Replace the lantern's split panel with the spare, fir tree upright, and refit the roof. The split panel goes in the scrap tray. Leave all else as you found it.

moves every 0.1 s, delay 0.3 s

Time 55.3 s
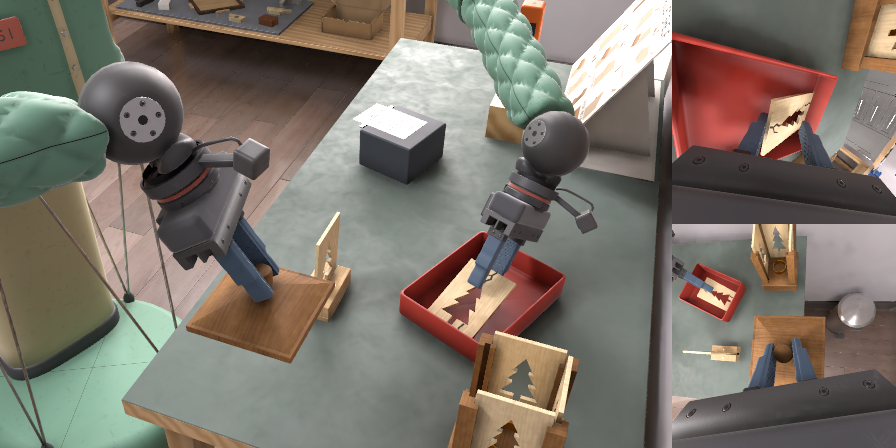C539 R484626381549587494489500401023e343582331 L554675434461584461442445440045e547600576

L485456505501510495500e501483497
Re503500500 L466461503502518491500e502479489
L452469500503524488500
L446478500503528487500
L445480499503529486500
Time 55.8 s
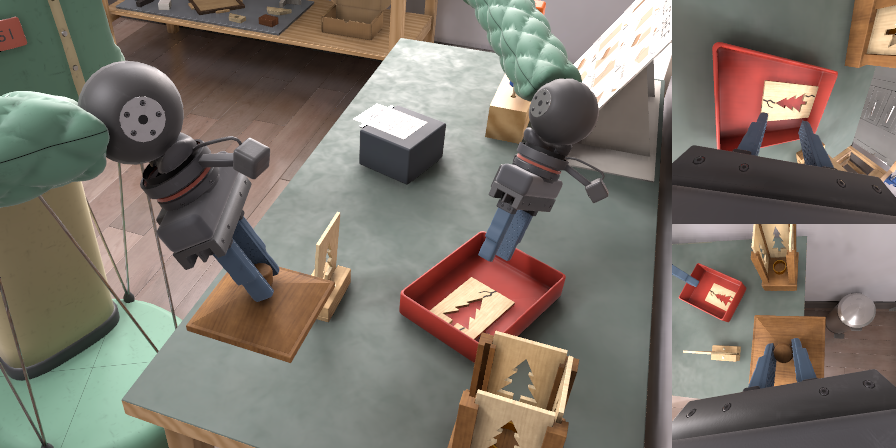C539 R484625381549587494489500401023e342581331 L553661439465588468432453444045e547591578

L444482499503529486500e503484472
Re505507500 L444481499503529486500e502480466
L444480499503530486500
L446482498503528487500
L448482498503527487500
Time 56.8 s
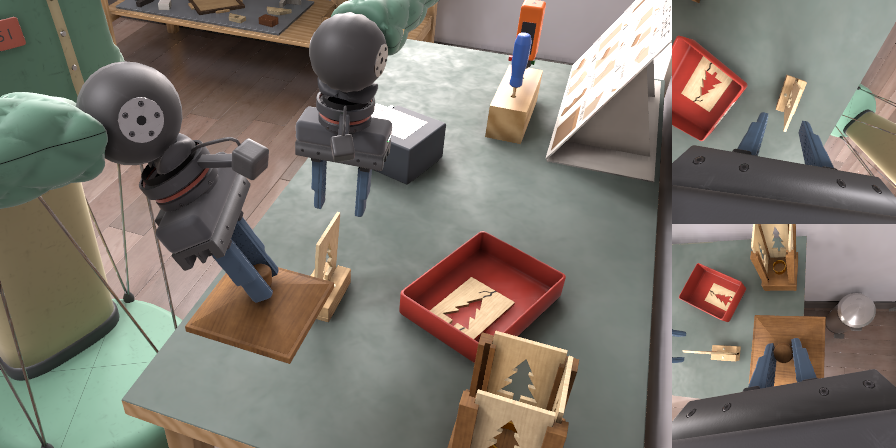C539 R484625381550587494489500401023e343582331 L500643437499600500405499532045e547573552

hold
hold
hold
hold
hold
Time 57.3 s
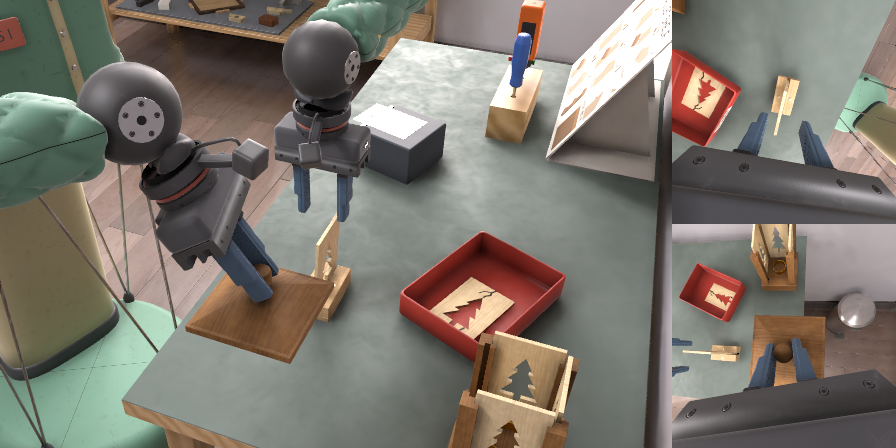C539 R484625381549587494489500401023e343582331 L497645437500600500407500536045e547573551

L500499501
hold
L500499501
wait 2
L499511501500500500496
L498523502
L498528502
L499524501
L499517501
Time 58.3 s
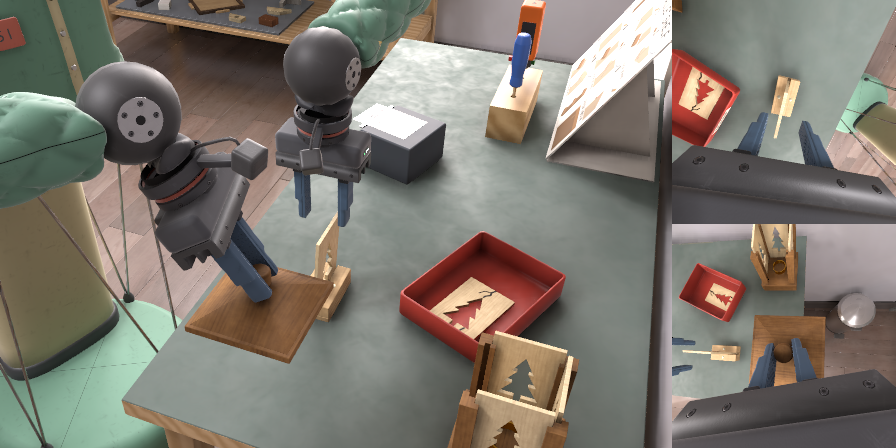C539 R484625381549587494489500401023e343582331 L497650437500600500407500536041e548576551

L499507501
L499501501
hold
hold
L500499501500501500460
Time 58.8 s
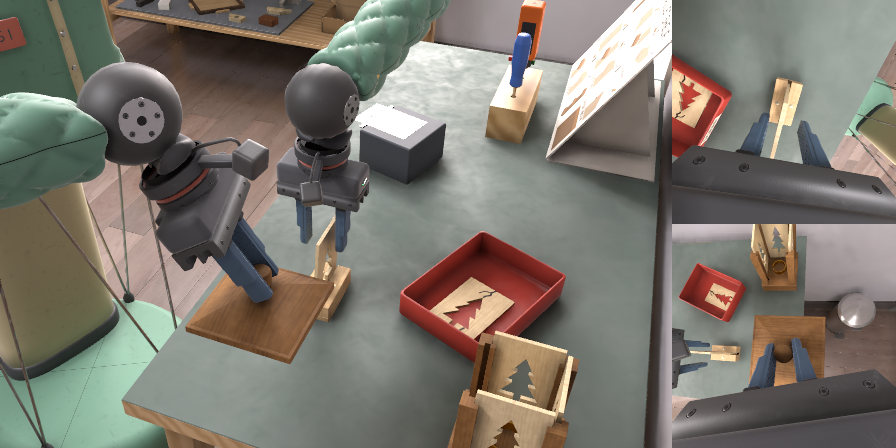C539 R484625381549587494489500401023e343582331 L497658437500600500407500536041e548580550

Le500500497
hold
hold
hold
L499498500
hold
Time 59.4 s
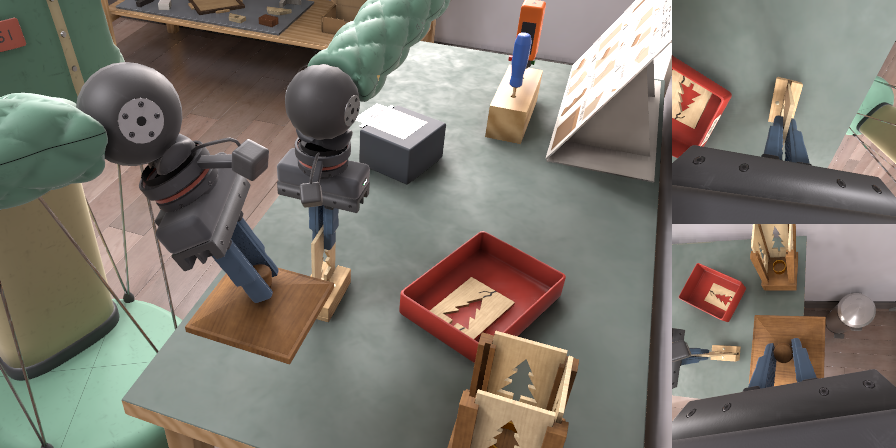C539 R484625381549587494489500401023e343583331 L497658437500600500407500537005e548580550

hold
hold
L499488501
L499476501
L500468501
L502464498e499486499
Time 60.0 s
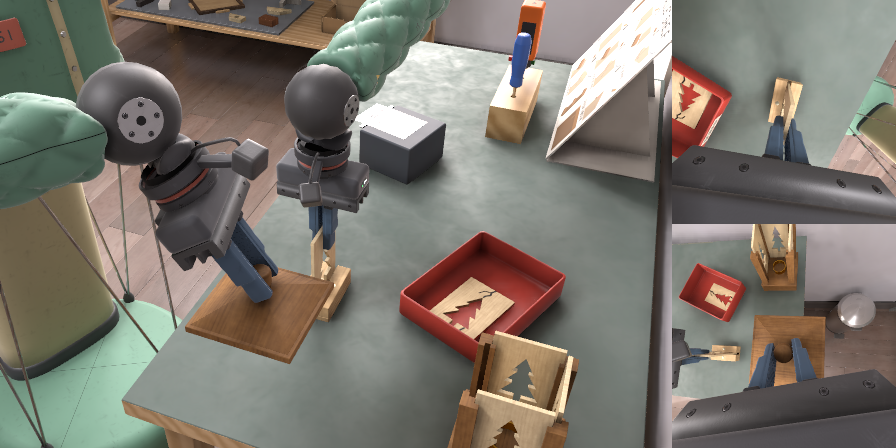C539 R484625381549587494489500401023e343583331 L497658437500600500407500537005e548579550

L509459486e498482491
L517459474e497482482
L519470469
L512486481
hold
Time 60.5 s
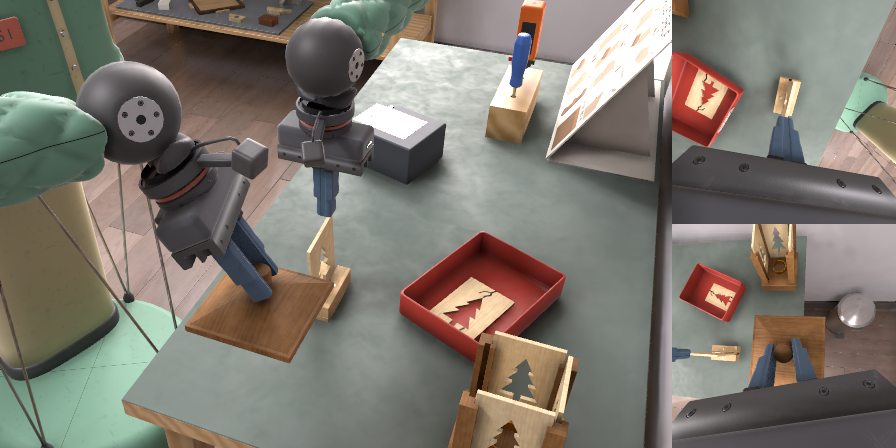C539 R484625381549587494489500401023e343582331 L500639433500600500407500537000e547569548

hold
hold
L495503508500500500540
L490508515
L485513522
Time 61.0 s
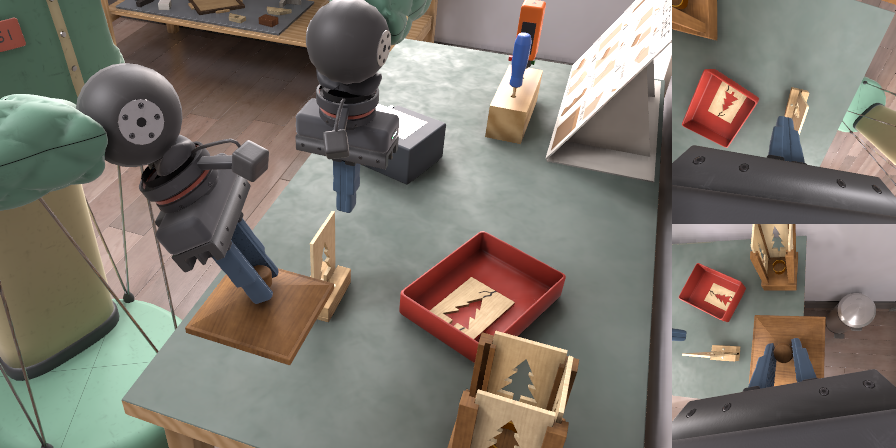C539 R484625381550587494489500401023e343582331 L505634426500600500407500537000e546568545

L483518525
L488523519e502513506
L493527511e502514501
L496528505e502516497
L498527502e502516496
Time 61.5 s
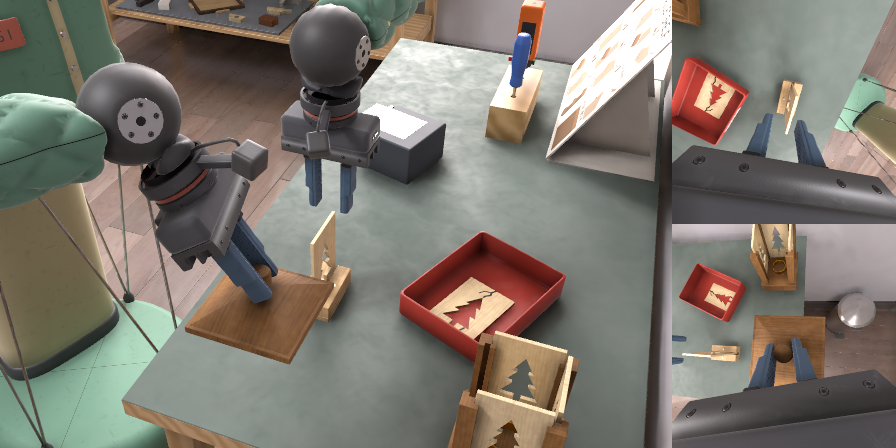C539 R484625381549587494489500401023e343582331 L498641435500600500407500537040e547572551

L499523501
R499498501 L500518500499500500500
L499510501
L499503501
hold
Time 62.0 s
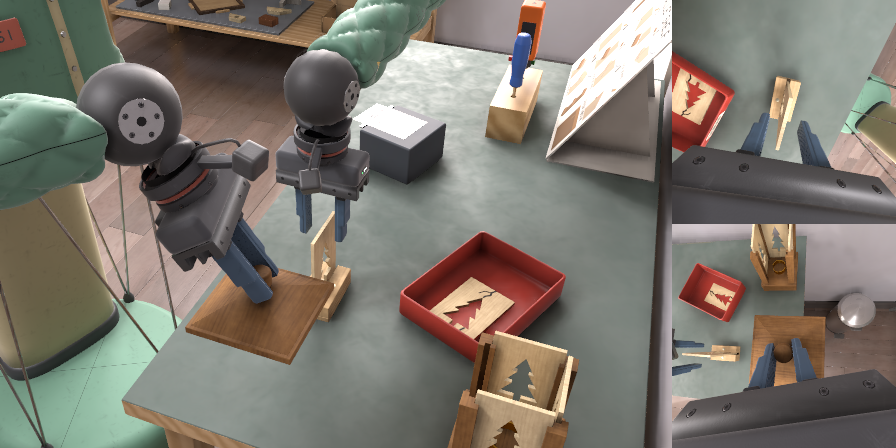C539 R484626381549587494489500401023e343583331 L497656437500600500407500537040e548579550

L500499500
hold
hold
L499498501500500500460
hold
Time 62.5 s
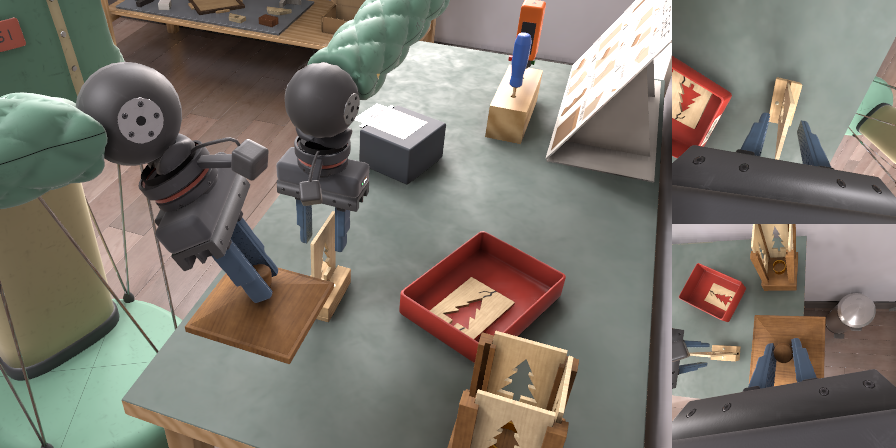C539 R484625381549587494489500401023e343583331 L497658437500600500407500537040e548580550

hold
hold
hold
hold
hold
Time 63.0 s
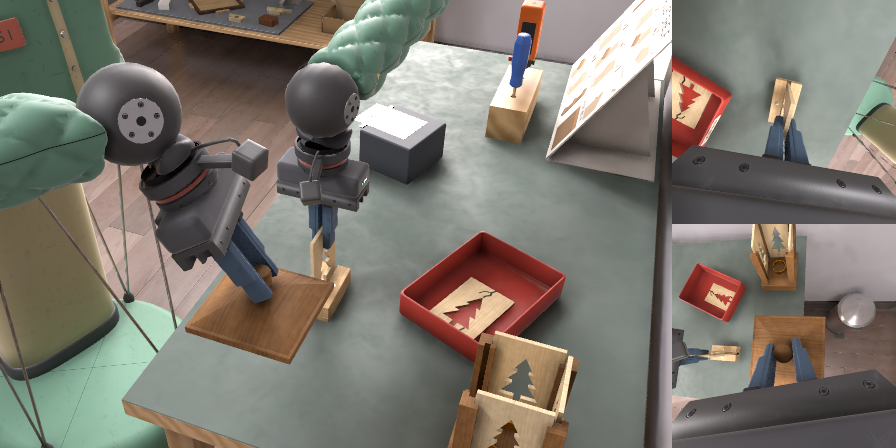C539 R484625381549587494489500401023e343583331 L497658437500600500407500537005e548580550

hold
L499488501
L499477501
L500468500
L501464498e498485496
L509460487e497481489
L517459474
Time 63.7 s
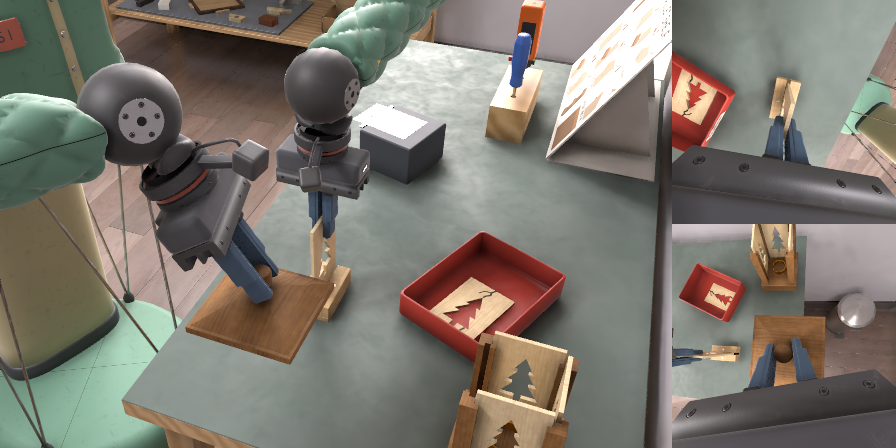C539 R484625381549587494489500401023e343583331 L497650437500600500407500537005e548576551

L524467462
L529475454e495494462
L532479451e494494459
L532479451e493496459
L531479452e491497456
